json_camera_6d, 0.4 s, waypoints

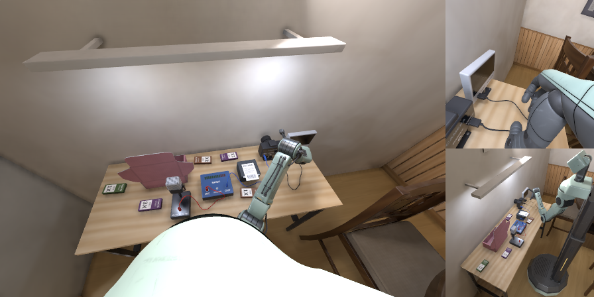R 379 48 811, -2 32 95, 100 -5 4, 28, tips 22 23 129, 22 89 130, 8 52 89, -13 48 80. Base. Camera 852, 0 -64 -77
{"arm": {"position": [0.379, 0.048, 0.811], "rotation": [-0.054, -0.945, 0.322, 0.998, -0.045, 0.036], "gripper": 0.028, "thumb": [0.022, 0.023, 0.129], "index": [0.022, 0.089, 0.130], "middle": [0.008, 0.052, 0.089], "ring": [-0.013, 0.048, 0.080]}, "base": [0.000, 0.000, 0.000]}

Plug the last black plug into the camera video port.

{"done": true}
